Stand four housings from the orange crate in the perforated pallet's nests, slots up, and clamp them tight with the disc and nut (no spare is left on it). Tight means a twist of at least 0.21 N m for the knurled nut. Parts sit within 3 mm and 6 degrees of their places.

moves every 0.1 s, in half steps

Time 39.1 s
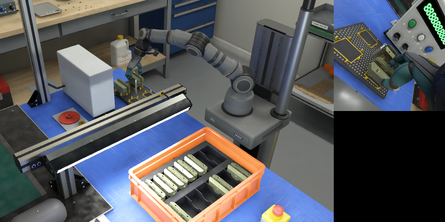C537 R464746652508599512425514436036t513514604i518563605m504563606e536680615

R500516500
R500514500
R500514500
R501510498
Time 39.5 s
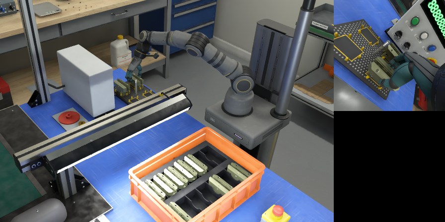C537 R464749652507599513425514436036t513514604i518563605m504563606e535680615

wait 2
Rt502521495i499486497m500491498
R502498501t501507499i500495499m500497499
Rt500499500i500501500m500501500
Rt500499500i500501500
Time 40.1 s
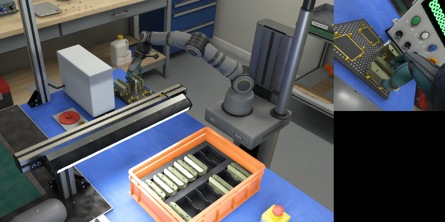C537 R465749652507599512425514436038t513513604i518564606m504564606e535680615

Rt500499500i500502500m500502500
Rt500498500i500502500m500502500
Rt500495500i500505500m500505500
Rt500493500i500507500m500507500
Rt500496500i500505500m500505499
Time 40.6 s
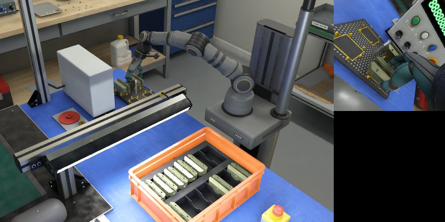C537 R465749652507599513425514436049t513508605i518569606m504569606e535680615

hold
Ri499500500e503496505
Re515486520
Re523478535
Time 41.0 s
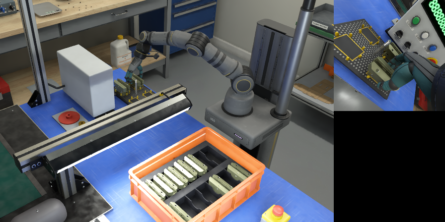C537 R465749652508599512425514436053t513506604i518571606m504572605e536680616

R500498500t500501500e528476544
Re530480546
Re530484546
Re527488546
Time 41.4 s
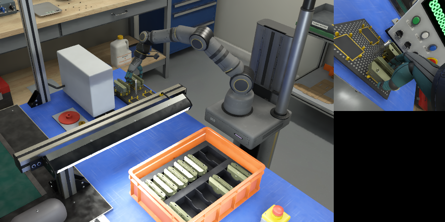C537 R465749652508599513425514436052t513507604i517571606m504572605e541676624

Re527492546
Re525496545
Re525500545
Re525502545
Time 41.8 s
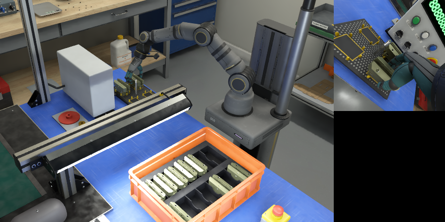C537 R465749652508599513425514436052t513507604i517571606m504572605e545675631

R500494497e522504542
R500478497e519500527
R500454497
R505420494
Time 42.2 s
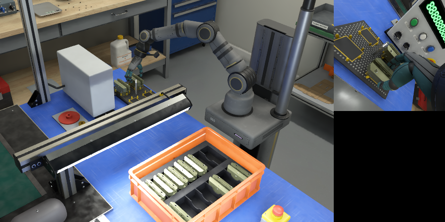C537 R465746652507599513425514436052t513507604i517571606m504572605e549675636

R513398485
R535396461
R557412435497500500500
R578438414
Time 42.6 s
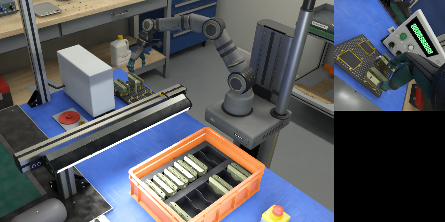C537 R470729647507599513425513436052t513507604i517571606m504572605e556667631

R588458401497500500500
R593472395497500500500
R594476394
R594476394497500500500
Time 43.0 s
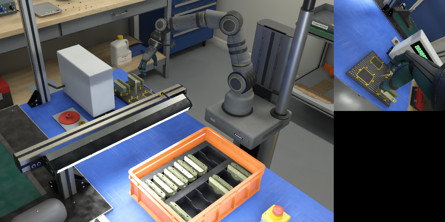C537 R485723630506599511424512436052t513507604i517571606m504572605e572656618

R593476395497500500500
R593476395
R593476395496498499500
R593476395e603512411
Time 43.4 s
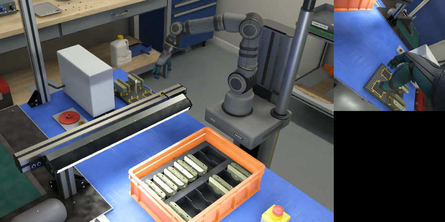C537 R501719612505599511424511436052t513507604i517571606m504572605e589653602

R593478395494498500500e605524416
R592482394e608536421
R591484391e611548434
R591486391496500499500e608560439
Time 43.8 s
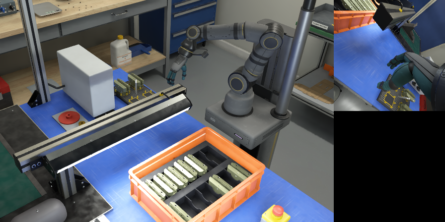C537 R517715594504600509425509435052t513507604i517571606m504572605e608658588

R590486390e604576436
R588490391494500500500e596590435
R585492389e590600440
R584496388e583602457
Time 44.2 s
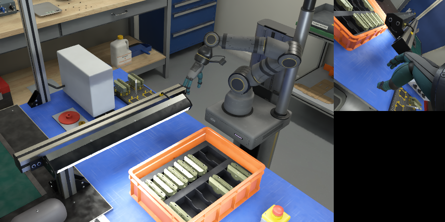C537 R533713576503600507424507435052t513507604i517571606m504572605e626673577

R579498384496500499500e573600472
R573498379e559592482
R564498374494498500500e544580488
R552498369e529560490
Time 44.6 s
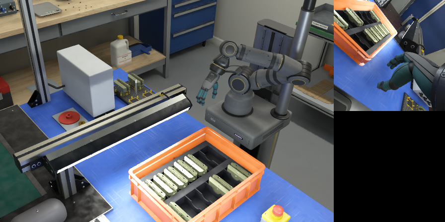C537 R546713555503600506424506435052t513507604i517571606m504572605e637690573

R541498364e517536496
R530496361496500499500e503506500
R519496359494500500500e494476508
R510496357e479456506
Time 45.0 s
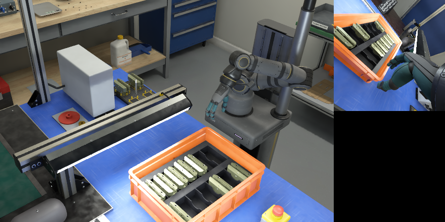C537 R553713532502600505424505435052t513507604i517571606m504572605e638693572

R503500356494498500500
R499508355494498500500
R497518357493498502500
R496532361e459518443
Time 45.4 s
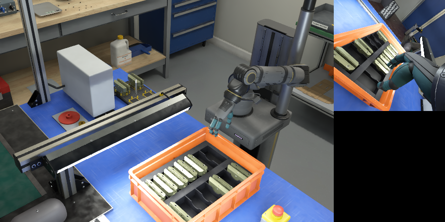C537 R553714508502600504424504435052t513507604i517571606m504572605e632689568

R497542364e458528441
R496552368494498500500e453524445
R496558371494498500500e449520452
R496566384e450512460
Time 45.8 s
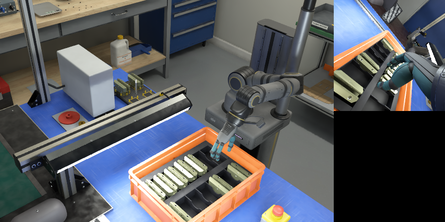C537 R553723485501600503424502434052t513507604i517571606m504572605e624693558

R497570404493500502500e459518465
R500566438e477516478
R500552469e492510491
R501530490497498500500
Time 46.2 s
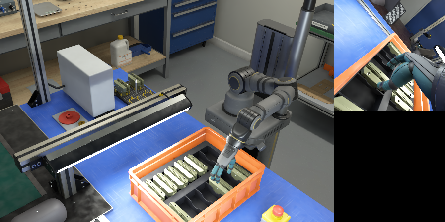C537 R553734473500600501424501435052t513507604i517571606m504572605e618696553

hold
R498502499
hold
hold
hold
